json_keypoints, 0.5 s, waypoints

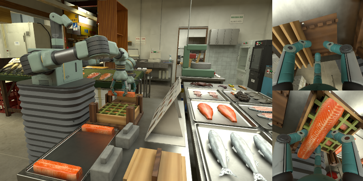R 411 63 158, 0 -1 -100, 0 -100 1, 50, tips 0 -37 147, 26 16 146, -26 17 146. L 400 303 92, 1 0 -100, 29 -96 1, 36, tips 0 26 147, 24 -14 147, -22 -13 147. Base. Camera 743 -902 427, -23 94 -24, 97 24 1
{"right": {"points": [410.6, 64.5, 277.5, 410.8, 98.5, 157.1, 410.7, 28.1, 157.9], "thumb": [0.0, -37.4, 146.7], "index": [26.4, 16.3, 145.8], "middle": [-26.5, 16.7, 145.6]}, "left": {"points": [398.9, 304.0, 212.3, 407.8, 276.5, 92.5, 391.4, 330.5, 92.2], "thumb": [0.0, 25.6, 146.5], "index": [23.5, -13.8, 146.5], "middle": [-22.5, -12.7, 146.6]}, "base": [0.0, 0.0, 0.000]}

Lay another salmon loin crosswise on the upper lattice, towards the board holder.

{"right": {"points": [411.2, 67.1, 249.3, 411.9, 94.8, 129.2, 411.8, 39.3, 129.3], "thumb": [0.0, -29.1, 145.4], "index": [25.1, 10.7, 144.8], "middle": [-25.2, 11.2, 144.6]}, "left": {"points": [378.4, 364.0, 202.4, 379.0, 342.2, 82.3, 378.9, 386.3, 82.4], "thumb": [0.0, 20.6, 146.6], "index": [18.1, -10.5, 146.6], "middle": [-18.2, -10.9, 146.6]}, "base": [-0.1, 0.0, 0.000]}
